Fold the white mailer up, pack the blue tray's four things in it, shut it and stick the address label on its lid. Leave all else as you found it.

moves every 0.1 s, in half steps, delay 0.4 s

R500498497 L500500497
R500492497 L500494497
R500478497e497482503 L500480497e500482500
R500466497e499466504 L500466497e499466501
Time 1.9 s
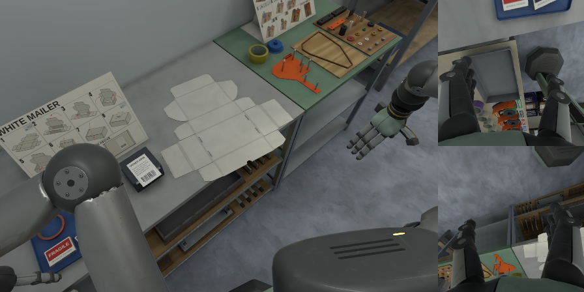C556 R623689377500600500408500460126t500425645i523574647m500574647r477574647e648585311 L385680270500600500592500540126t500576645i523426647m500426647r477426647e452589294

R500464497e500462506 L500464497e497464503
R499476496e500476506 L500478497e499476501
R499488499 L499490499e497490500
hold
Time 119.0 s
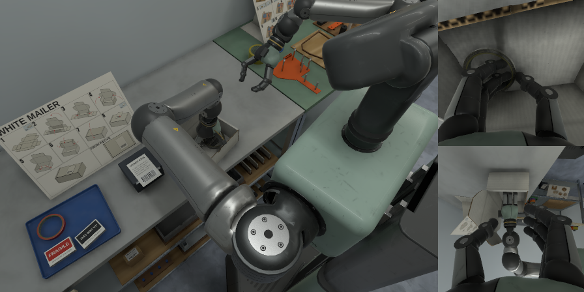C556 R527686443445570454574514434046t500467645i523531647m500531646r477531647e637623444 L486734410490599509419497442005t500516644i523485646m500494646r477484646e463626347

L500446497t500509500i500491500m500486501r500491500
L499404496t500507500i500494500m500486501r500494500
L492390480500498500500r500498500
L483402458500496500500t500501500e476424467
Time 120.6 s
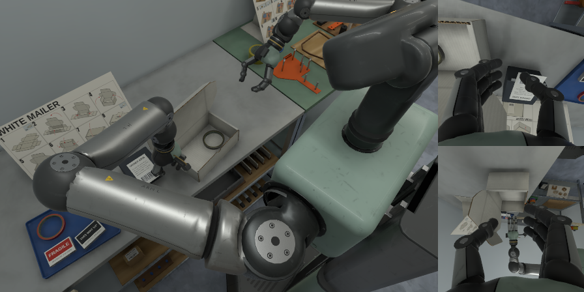C556 R527686443445570454574514434046t500467645i523531647m500531646r477531647e637623444 L448710365489599507435498424031t500525645i523476646m500477647r477476646e434608297

L381510440500484500500e499504456
L378508440500484500500
L377508439500486500500
L383510442501486501500
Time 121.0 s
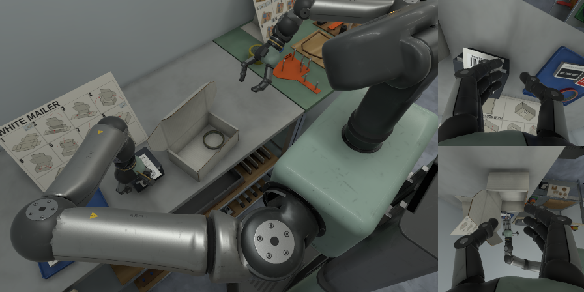C556 R527686442445570454574514434046t500467645i523531647m500531646r477531647e637623444 L421713351489599505445499417031t500525645i523476646m500477647r477476646e432611281

L381508440501484501500
L383506442500484500500
L386508445499486501500
L391508448500488503500
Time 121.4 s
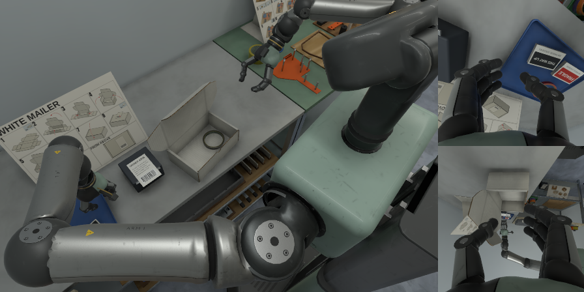C556 R527686442445570454574514434046t500467645i523531647m500531646r477531647e637623444 L394716338490599504455499411031t500525645i523476646m500477647r477476646e432614275

L412506457500488503500
L431504465499490501500
L445502470500492500500e506532571
L448502470500494500500e514546579
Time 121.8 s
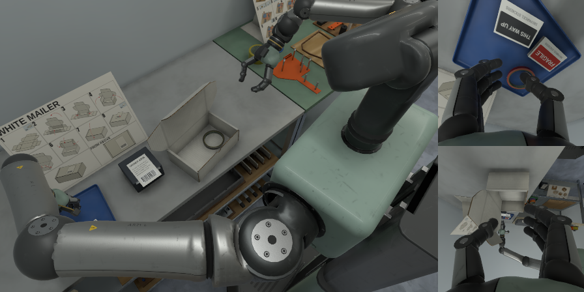C556 R527686442445570454574514434046t500467645i523531647m500531646r477531647e637623444 L369718326490599503465500406031t500525645i523476646m500477647r477476646e431619281

L455498477500496503500e517564579
L476496493e514546548
L494496497
hold
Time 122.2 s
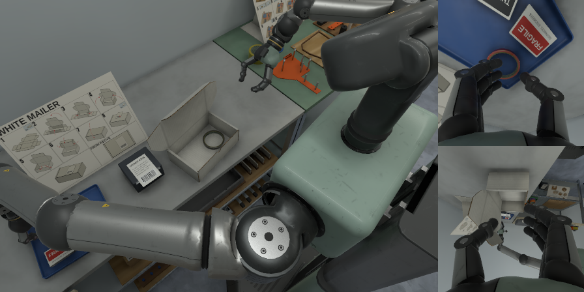C556 R527686442445570454574514434046t500467645i523531647m500531646r477531647e637623444 L355719319491600503471500404031t500525645i523476646m500477647r477476646e433627295

hold
L510528496500490500500
L513556496500484497500
L510558496500488497500
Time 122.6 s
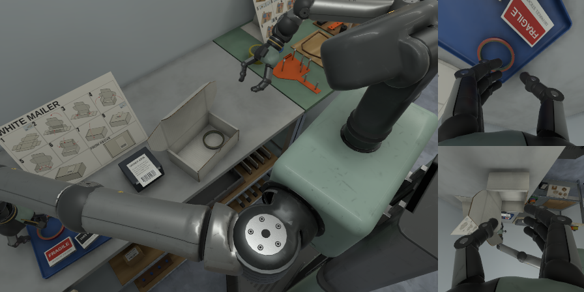C556 R527686443445570454574514434046t500467645i523531647m500531646r477531647e637623444 L351719318490599503472500404031t500525645i523476646m500477647r477476646e434632301

L507546496501492499500
L508538497e501514490
L510528496e496498487
L507514496
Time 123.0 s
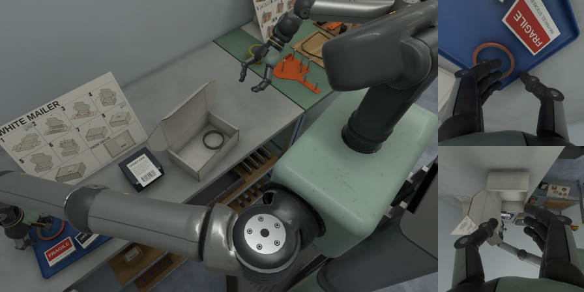C556 R527686443445570454574514434046t500467645i523531647m500531646r477531647e637623444 L352728317491600502480500402031t500525645i523476646m500477647r477476646e436640303

L504502499e503504500
Li500500501
hold
Lt500499500m500502500r500501500
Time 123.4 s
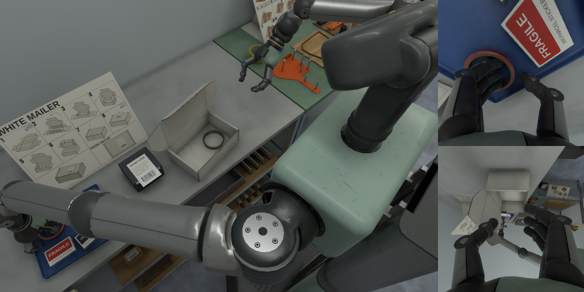C556 R527686442445570454574514434046t500467645i523531647m500531646r477531647e637622444 L353735317491600502482501402031t500525645i523476646m500477647r477476646e436642301

Lt500496500i500503501m500505500r500505500
Li500504500m500505500
Lt500496500i500504500m500505500r500505500
Lt500496500i500505500m500505500r500505500
Lt500496500m500505500r500505500
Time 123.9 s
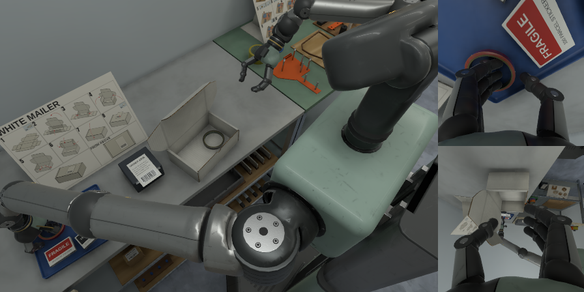C556 R527686443445570454574514434046t500467645i523531647m500531646r477531647e637623444 L353735317491600502481501402030t500525645i523478646m500478647r477477646e436641301

Lt500496500i500504500m500505500r500505500
Lt500496500i500505500m500505500r500505500
Lt500496500m500505500r500505500
Lt500501500i500504500m500505500r500502500
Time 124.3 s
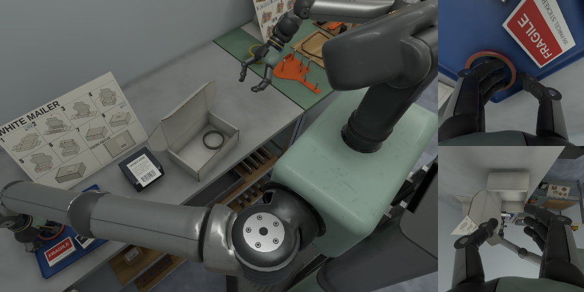C556 R527686443445570454574514434046t500467645i523531647m500531646r477531647e637623444 L353735318491600502482501402019t500520645i523481646m500484647r477483646e436641301

Li500499500m500506500r500499500
Li500499500m500506500
Lt500496499i500501500m500501499r500503499
Lt500491497i500505499m500502498r500506498
